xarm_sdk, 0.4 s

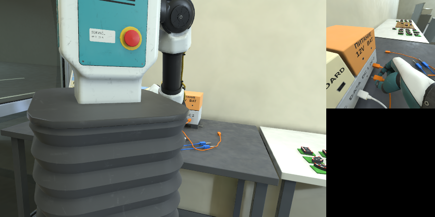R 458 -496 67, 45 -38 -81, -65 -76 0, 4, tips 16 34 124, 16 61 125, 6 45 62, -10 43 56, -22 42 51. Base. Camera -579 112 395, 88 -43 -23, -42 -90 6
arm.set_servo_cartesian([458.3, -495.6, 66.9, -179.9, -36.1, -40.6])
arm.set_gripper_position(32)
arm.move_thumb(16.2, 34.3, 124.1)
arm.move_index(16.2, 60.5, 125.3)
arm.move_middle(6.5, 45.2, 62.3)
arm.move_ring(-9.9, 43.2, 55.9)
arm.move_little(-21.9, 41.7, 50.7)
base.move(0.0, 0.0, 0.0)

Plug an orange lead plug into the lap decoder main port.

arm.set_servo_cartesian([468.9, -501.7, 63.3, -179.9, -36.0, -42.7])
arm.set_gripper_position(0)
arm.move_thumb(17.2, 44.0, 121.3)
arm.move_index(17.5, 51.3, 122.3)
arm.move_middle(6.4, 45.3, 62.3)
arm.move_ring(-10.0, 43.5, 55.8)
arm.move_little(-21.4, 41.3, 51.4)
base.move(-0.1, -0.1, 0.0)
